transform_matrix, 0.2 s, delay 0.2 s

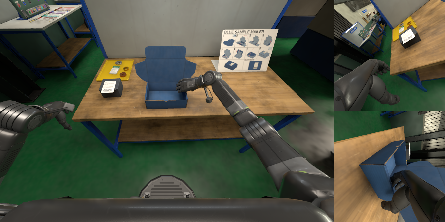R 646 -117 912, 64 0 -77, -9 99 -7, 51, tips 15 14 125, 21 81 126, 5 79 126, -12 78 122, -28 81 109. L 363 437 995, 8 11 -99, -91 -40 -11, 77, tips 15 -1 124, 21 -93 125, 4 -92 125, -12 -93 122, -27 -92 108. Base. Head 0 52. Camera 72 1 1429, 61 0 -79, 0 -100 0
right matrix: -0.764 -0.090 0.639 0.646 -0.113 0.994 0.005 -0.117 -0.635 -0.069 -0.769 0.912; gripper: 0.051; thumb: 0.015 0.014 0.125; index: 0.021 0.081 0.126; middle: 0.005 0.079 0.126; ring: -0.012 0.078 0.122; little: -0.028 0.081 0.109
left matrix: 0.405 -0.911 0.078 0.363 -0.912 -0.396 0.107 0.437 -0.066 -0.115 -0.991 0.995; gripper: 0.077; thumb: 0.015 -0.001 0.124; index: 0.021 -0.093 0.125; middle: 0.004 -0.092 0.125; ring: -0.012 -0.093 0.122; little: -0.027 -0.092 0.108
base: 0.000 0.000 0.000
head: -0.001 0.900

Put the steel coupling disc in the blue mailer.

right matrix: -0.770 -0.091 0.632 0.630 -0.110 0.994 0.010 -0.131 -0.629 -0.061 -0.775 0.963; gripper: 0.057; thumb: 0.015 0.011 0.125; index: 0.021 0.083 0.126; middle: 0.004 0.083 0.125; ring: -0.012 0.083 0.122; little: -0.028 0.086 0.109
left matrix: 0.662 -0.748 0.043 0.345 -0.749 -0.657 0.086 0.487 -0.036 -0.089 -0.995 0.993; gripper: 0.076; little: -0.027 -0.095 0.107
